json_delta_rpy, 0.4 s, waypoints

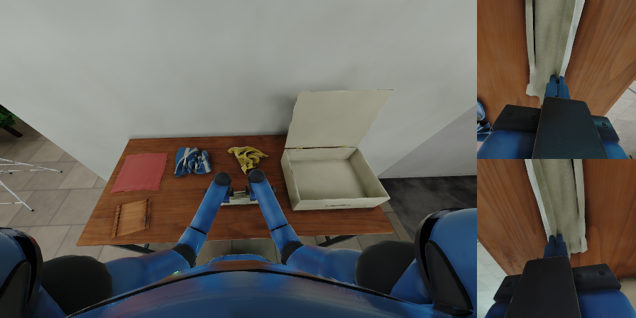R 450 -97 42, 0 0 -100, 100 0 0, 3. L 445 52 42, 0 0 -100, -100 0 0, 4. Base. Camera 104 -3 874, 60 -2 -80, -4 -100 0

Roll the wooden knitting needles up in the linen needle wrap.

{"right": {"position": {"x": 0.1, "y": 0.0, "z": -0.9}, "grip": 0.15}, "left": {"position": {"x": 0.4, "y": 0.0, "z": -1.1}, "rotation": {"roll": 0.1, "pitch": 0.2, "yaw": 0.0}, "grip": 0.21}, "base": {"forward": -0.1, "left": 0.2, "turn_left": 0.0}}
